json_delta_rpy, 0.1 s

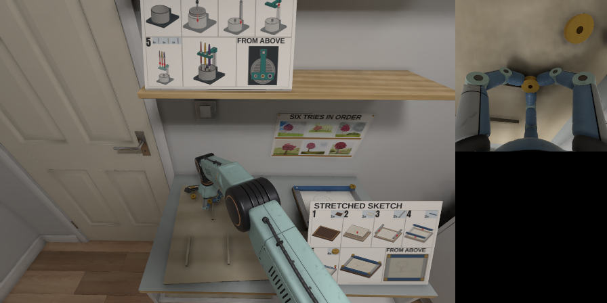R 612 299 11, 1 0 -100, 96 -28 1, 21, tips 0 -20 132, 16 9 132, -15 8 131. Base. Camera 56 211 771, 78 1 -63, 1 -100 0

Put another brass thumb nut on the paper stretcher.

{"arm": {"position": {"x": 0.0, "y": 0.0, "z": 9.5}, "grip": 0.05}}
